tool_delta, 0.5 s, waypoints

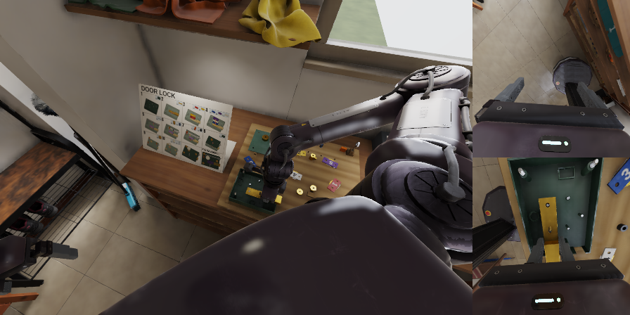R 119 629 258, 0 100 0, 34 0 94, 29. L -409 434 13, 0 100 0, 86 0 50, 110. Base. Head -30 56. Camera 698, 0 83 56, 100 0 0

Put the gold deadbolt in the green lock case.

R499499501500500500489 L500500500 B500500500 E500500
